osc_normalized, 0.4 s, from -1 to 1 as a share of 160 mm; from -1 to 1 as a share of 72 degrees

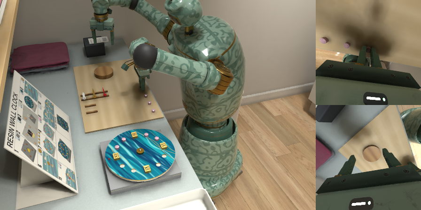R 502 -321 163, 1 0 -100, -92 40 -1, 80. L 375 -50 30, -1 1 -100, 0 -100 -1, 14. Base. Camera 676 1110 820, -25 -76 -60, -95 31 1

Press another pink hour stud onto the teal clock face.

[0.000, 0.000, 0.000, 0.000, 0.000, 0.000, -0.45, 0.007, 0.066, 0.380, 0.000, 0.000, 0.000, 0.86, 0.000, 0.000, 0.000]
